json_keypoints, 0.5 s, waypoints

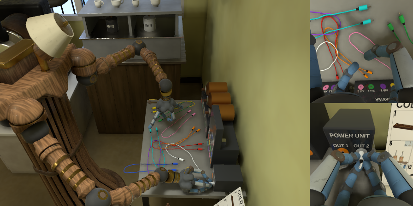R 898 9 37, 91 27 -31, -1 -74 -67, 6, tips 0 -17 179, 15 2 178, 5 9 178, -7 5 177. L 548 360 138, 0 1 -100, -85 53 0, 24, tips 0 21 163, 144 0 160, 0 -22 163, -146 0 157. Base. Camera 922 -841 1328, -27 72 -64, 95 32 -5
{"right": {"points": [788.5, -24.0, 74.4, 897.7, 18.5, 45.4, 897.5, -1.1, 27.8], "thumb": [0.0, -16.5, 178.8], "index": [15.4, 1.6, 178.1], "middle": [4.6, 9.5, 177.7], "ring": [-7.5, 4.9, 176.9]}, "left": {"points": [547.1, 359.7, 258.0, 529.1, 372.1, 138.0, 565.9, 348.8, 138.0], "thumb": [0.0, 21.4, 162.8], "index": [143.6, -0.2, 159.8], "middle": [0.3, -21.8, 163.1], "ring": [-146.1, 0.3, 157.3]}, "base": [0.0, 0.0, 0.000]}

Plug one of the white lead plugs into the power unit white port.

{"right": {"points": [789.1, -24.6, 73.1, 898.2, 14.8, 40.9, 897.8, -0.1, 27.6], "thumb": [0.0, 24.1, 146.9], "index": [-36.7, -0.1, 129.3], "middle": [0.0, -41.2, 126.4], "ring": [41.1, 0.4, 126.7]}, "left": {"points": [548.3, 360.3, 257.3, 530.1, 372.6, 137.3, 567.0, 349.3, 137.2], "thumb": [0.0, 22.3, 162.8], "index": [147.1, 0.0, 156.2], "middle": [0.2, -22.4, 162.3], "ring": [-146.7, 0.4, 156.6]}, "base": [0.8, 0.3, 0.001]}
